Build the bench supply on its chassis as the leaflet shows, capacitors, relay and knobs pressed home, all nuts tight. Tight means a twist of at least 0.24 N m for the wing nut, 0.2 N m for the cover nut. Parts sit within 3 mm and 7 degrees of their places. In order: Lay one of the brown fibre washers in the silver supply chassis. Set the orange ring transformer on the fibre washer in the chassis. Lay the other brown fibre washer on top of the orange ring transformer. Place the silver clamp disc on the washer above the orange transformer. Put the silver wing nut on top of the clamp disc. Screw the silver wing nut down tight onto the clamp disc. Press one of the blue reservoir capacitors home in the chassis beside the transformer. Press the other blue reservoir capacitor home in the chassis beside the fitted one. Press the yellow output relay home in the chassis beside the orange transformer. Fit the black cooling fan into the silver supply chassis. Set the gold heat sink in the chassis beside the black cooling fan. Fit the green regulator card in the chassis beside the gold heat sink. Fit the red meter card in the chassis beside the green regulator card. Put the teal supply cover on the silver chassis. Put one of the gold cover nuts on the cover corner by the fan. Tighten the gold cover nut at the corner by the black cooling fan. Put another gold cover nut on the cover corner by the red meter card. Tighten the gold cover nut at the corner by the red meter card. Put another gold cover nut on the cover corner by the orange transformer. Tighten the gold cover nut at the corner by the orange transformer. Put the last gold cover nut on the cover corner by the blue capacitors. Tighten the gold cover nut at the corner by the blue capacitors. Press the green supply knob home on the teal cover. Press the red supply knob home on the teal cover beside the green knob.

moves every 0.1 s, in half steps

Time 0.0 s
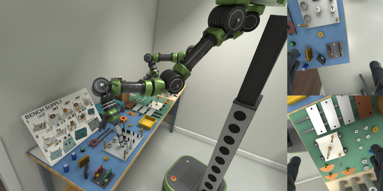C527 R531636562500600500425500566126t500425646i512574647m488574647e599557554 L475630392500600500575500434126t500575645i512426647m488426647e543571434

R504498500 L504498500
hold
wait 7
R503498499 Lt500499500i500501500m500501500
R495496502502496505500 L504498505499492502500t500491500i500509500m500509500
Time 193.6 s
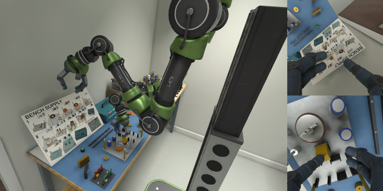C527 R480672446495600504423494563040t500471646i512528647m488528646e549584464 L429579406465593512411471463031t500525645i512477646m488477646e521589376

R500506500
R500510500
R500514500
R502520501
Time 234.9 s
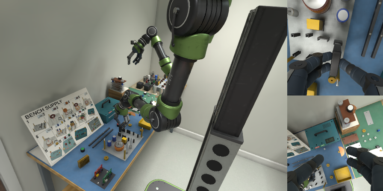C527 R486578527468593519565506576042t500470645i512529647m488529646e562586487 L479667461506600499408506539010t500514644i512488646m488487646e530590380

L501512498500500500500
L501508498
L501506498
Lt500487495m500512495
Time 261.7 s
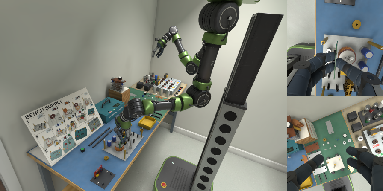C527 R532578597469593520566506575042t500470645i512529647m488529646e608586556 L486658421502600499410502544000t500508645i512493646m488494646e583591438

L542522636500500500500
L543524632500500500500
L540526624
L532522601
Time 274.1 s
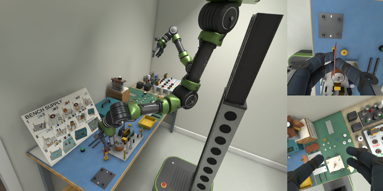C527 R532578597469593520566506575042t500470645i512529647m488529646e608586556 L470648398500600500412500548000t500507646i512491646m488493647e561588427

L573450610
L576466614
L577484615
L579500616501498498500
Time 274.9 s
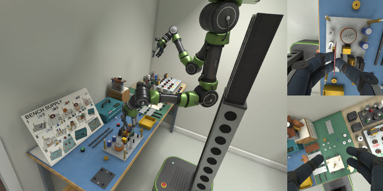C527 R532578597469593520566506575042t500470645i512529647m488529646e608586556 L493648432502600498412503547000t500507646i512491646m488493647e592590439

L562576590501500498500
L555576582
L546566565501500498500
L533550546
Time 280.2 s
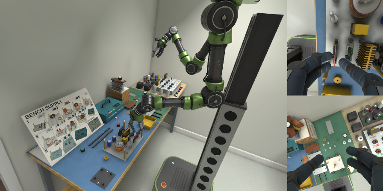C527 R532578597469593520566506575042t500470645i512529647m488529646e608586556 L504667449505600498412505547012t500515646i512486647m488486647e600589436

hold
hold
hold
hold
L487496495t500508500i500492500m500492500
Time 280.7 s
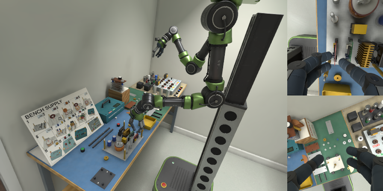C527 R532578597469593520566506575042t500470645i512529647m488529646e608586556 L504665449505600498412505547012t500515646i512486647m488486647e600588436

L469494489
L441488483501500503500
L417484476
L398480470
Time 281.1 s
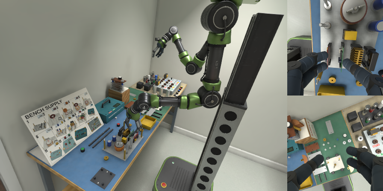C527 R532578597468593520566506575042t500470645i512529647m488529646e608586556 L496664447504600498412505547027t500523646i512478647m488478647e594590437

L388478467501500503500
L388478467
L396478469501498503500
L417480476
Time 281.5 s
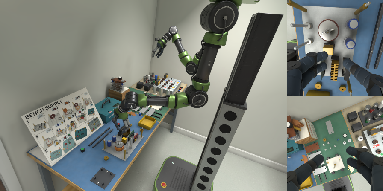C527 R532578597469593520566506575042t500470645i512529647m488529646e608586556 L478661442504600499412504547028t500523646i512478647m488478647e577591437

L439484482
L465490489
L485496494499500502500
L497498498
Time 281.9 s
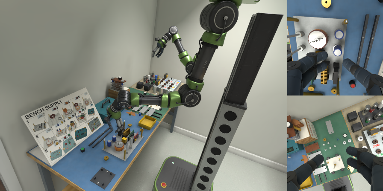C527 R532578597469593520566506575042t500470645i512529647m488529646e608586556 L470659440503600499412503547028t500523646i512478647m488478647e569590437

hold
hold
hold
hold
B502496500
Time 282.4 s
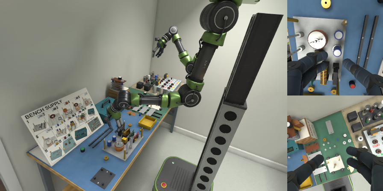C527 R532578597469593520566506575042t500470645i512529647m488529646e608586556 L470659440503600499412503547028t500523646i512478647m488478647e569590437

B506488500
B511477500
B515468500
B518459499
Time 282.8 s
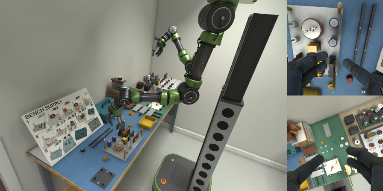C527 R532578607469593520566506575042t500470645i512529647m488529646e608586565 L470659450503600499412503547028t500523646i512478647m488478647e569590446

B522452499
B525446500
B527442500
B528439499
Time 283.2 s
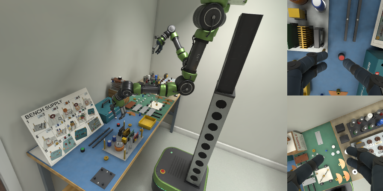C527 R533578634469593520566506575042t500470645i512529647m488529646e609586589 L471659477503600499412503547028t500523646i512478647m488478647e570590470

B529437499
B529436500
B529436500
B528439499
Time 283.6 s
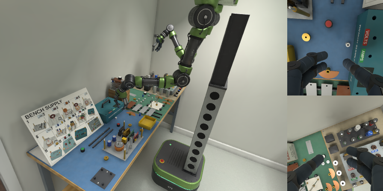C527 R535578663469593520566506575042t500470645i512529647m488529646e610586618 L472659507503600499412503547028t500523646i512478647m488478647e571590499

B526443499
B524448499
B521454500
B517462500
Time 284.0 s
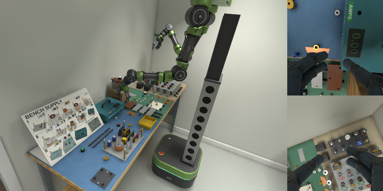C527 R536579685469593520566506575042t500470645i512529647m488529646e611586643 L473659529503600498412503547028t500523646i512478647m488478647e572590524

B513471500
B509480499
B505489500
hold
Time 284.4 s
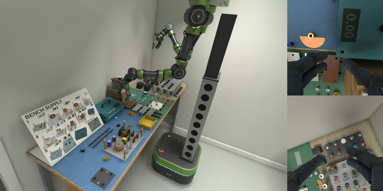C527 R536579696469593520566506575042t500470645i512529647m488529646e612586653 L473659539503600498412503547028t500523646i512478647m488478647e573590534

hold
hold
hold
hold
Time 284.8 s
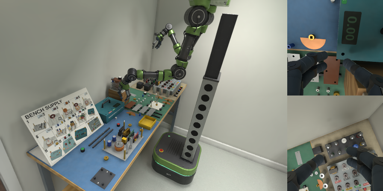C527 R536578694469593520566506575042t500470645i512529647m488529646e612586653 L473659538503600499412503547028t500523646i512478647m488478647e573590534

hold
hold
hold
hold
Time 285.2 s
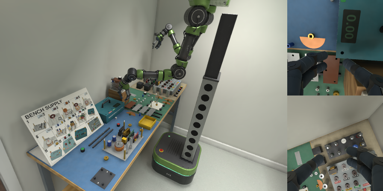C527 R536578695469593520566506575042t500470645i512529647m488529646e612586653 L473659538503600498412503547028t500523646i512478647m488478647e573590534

hold
L486496492
L469492485
L441488474501498503500
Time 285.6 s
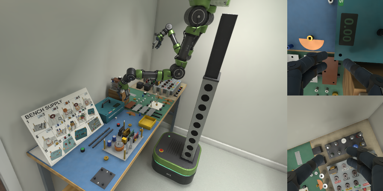C527 R536578695469593520566506575042t500470645i512529647m488529646e612586653 L470658537503600499412503547028t500523646i512478647m488478647e571590534

L419484464
L399480455501496503500
L390478451
L389476449501496503500
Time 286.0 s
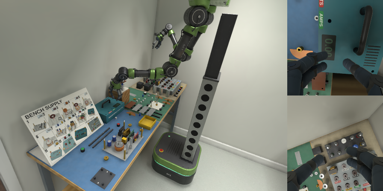C527 R536578695469593520566506575042t500470645i512529647m488529646e612586653 L454656530502600499411502545028t500523646i512478647m488478647e556587532

L396478453
L416480462502498504500
L440484473
L468490484
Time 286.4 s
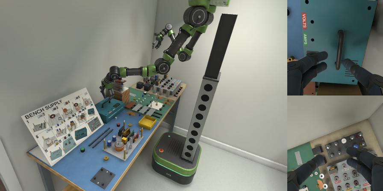C527 R536578695469593520566506575042t500470645i512529647m488529646e612586653 L440653524501600500410500545028t500523646i512478647m488478647e541581529

hold
hold
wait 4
L503498502
hold
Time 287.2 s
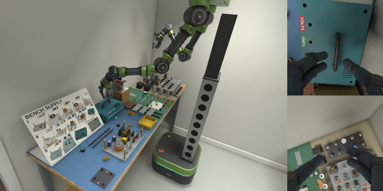C527 R536578695469593520566506575042t500470645i512529647m488529646e612586653 L439653524500600500410500545028t500523646i512478647m488478647e539580528

hold
hold
L498508503
L494520506
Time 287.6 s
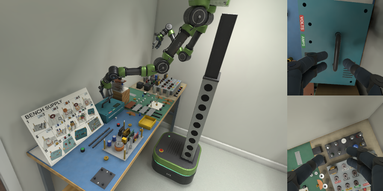C527 R536578695469593520566506575042t500470645i512529647m488529646e612586653 L439653524500600500410500545028t500523646i512478647m488478647e539580528

L492536507
L495546504
L499544502
L502538501
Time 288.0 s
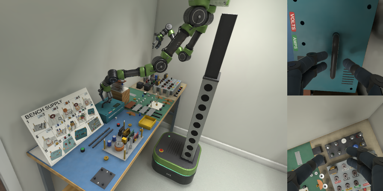C527 R536578695469593520566506575042t500470645i512529647m488529646e612586653 L438661525500600500410500545028t500523646i512478647m488478647e536578528

L502528501
L502520501
L503512502
hold
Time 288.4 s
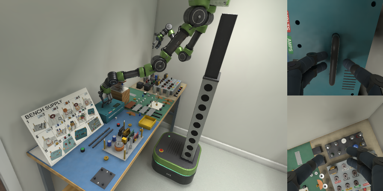C527 R536578695469593520566506575042t500470645i512529647m488529646e612586653 L438664525500600500410500545028t500523646i512478647m488478647e534577528

L503500499
hold
L503498499
hold
Lt500494500i500505500m500506500
hold
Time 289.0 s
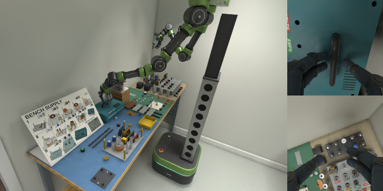C527 R536578695469593520566506575042t500470645i512529647m488529646e612586653 L438664525500600500410500545023t500520646i512480647m488480647e534577528

Lt500494500i500505500m500506500
Lt500494499i500505500m500507499
Lt500494500i500505500m500507500
Lt500495500i500505500m500506500
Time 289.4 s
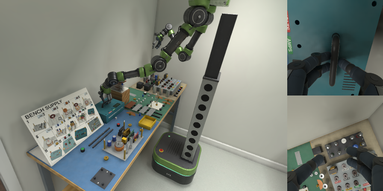C527 R536578695469593520566506575042t500470645i512529647m488529646e612586653 L438664525500600500410500545009t500513646i512486647m488488647e534577528

Lt500495500i500505500m500506500
Lt500495500i500505500m500506500
Lt500495500i500505500m500502499
Lt500495500i500505500
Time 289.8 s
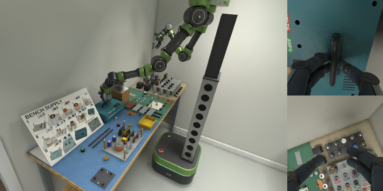C527 R536578695469593520566506575042t500470645i512529647m488529646e612586653 L438664525500600500410500545000t500508646i512491647m488491647e534577528

Lt500499500i500503500
Lt500497498i500502498m500506498
Lt500494496i500504497m500508497
Lt500492496i500506497m500510497
Lm500508497
